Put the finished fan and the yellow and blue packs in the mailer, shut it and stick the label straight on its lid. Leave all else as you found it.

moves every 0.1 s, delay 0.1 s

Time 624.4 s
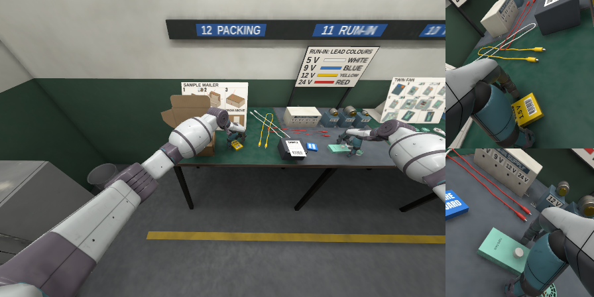C546 R676658406500600500494500600054t522507653i522608654m508554593e647589274 L519657416500600500417500444049t522490653i522395654m509446593e426610316 E500546

Rt500506500i500493500 Lt500495500i500506500
Rt500506500i500493500 Lt500495500
Rt500505500i500494500 Lt500495500i500506500
Rt500505500i500495500 Li500505500
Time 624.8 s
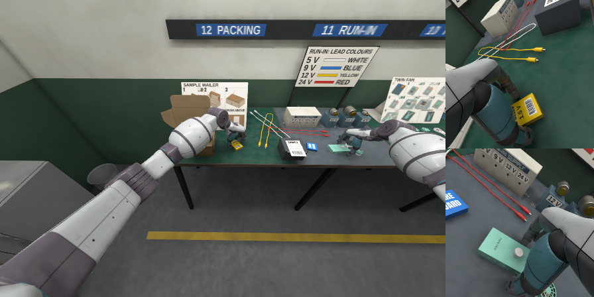C546 R676658406500600500494500600044t522513653i522601654m508554593e647589274 L519657417500600501417500444043t522485653i521398654m509446593e426610316 E500546

Rt500504500i500495500 Lt499496500i500505500
Rt500504500i500495500 Lt499496500i500505500
Rt500504500i500500501 Lt500496500i500505500
Rt500504500 Lt500496500i500505500
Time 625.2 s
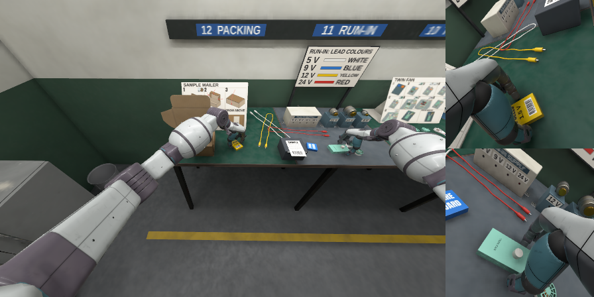C546 R676658407500600500494500600036t522519653i521597654m508554593e647589274 L519657417500600501417500444036t521480653i521401654m509446593e426610316 E500546

Rt499504500i500502500 Li500505500
Lt500497500i501505500
Rt500503501 Lt500497500
Rt500503500 Lt500496500i500505500
Rt500504500 Lt500496500
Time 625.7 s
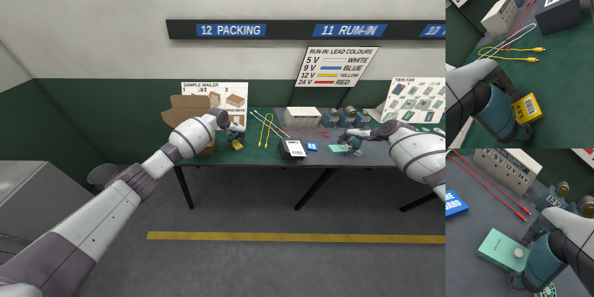C546 R676658406500600500494500600033t521522653i521598654m508554593e647589274 L519657417500600501417500444031t521476653i521404655m509446593e426610316 E500546

Rt500501500i500499500 Lt500496500i500505500
Rt501506499i501493500m500500498 Lt501496500i501505500
Rt501512498i501487499m500499496 Lt501500500i500501500
Rt502516497i502484498 Lt501495499i501507499m500500498
Rt501515497m500500496 Lt501489498i502513498m500501496
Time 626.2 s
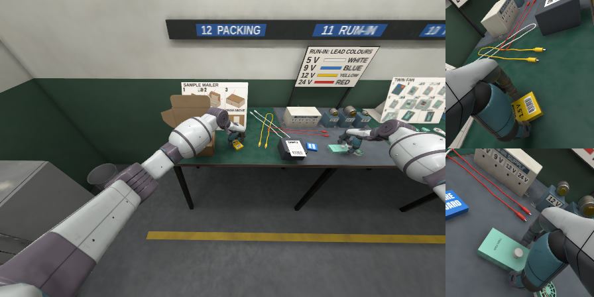C546 R676658407500600500494500600030t521525653i521596654m508554590e647589274 L519657417500600501417500444028t521474653i521405655m509446593e426610316 E500546

Rt501516497i502483498m501500496 Lt501484496i502517497
Rm501500496 Lt501485497m500500496
Rm500500496 Li502517497m500500496
Rm500500496 Lm500500496
